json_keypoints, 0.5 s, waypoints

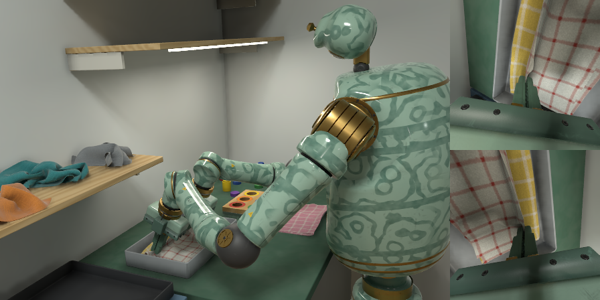R 580 37 35, 42 0 -91, 91 0 42, 2. L 580 204 34, 43 0 -91, -91 1 -43, 2. Base. Camera -107 1129 579, 43 -87 -24, -90 -43 -5
{"right": {"points": [529.1, 36.5, 144.2, 569.6, 36.6, 30.7, 589.8, 36.6, 40.1]}, "left": {"points": [528.8, 204.0, 142.5, 569.8, 204.0, 29.2, 589.8, 203.9, 38.6]}, "base": [0.0, 0.0, 0.000]}

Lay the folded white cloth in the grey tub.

{"right": {"points": [534.9, 36.4, 143.6, 565.5, 36.5, 25.6, 605.2, 36.4, 44.0]}, "left": {"points": [535.1, 204.3, 141.2, 565.9, 204.4, 23.2, 606.0, 204.2, 42.0]}, "base": [0.0, 0.2, 0.000]}
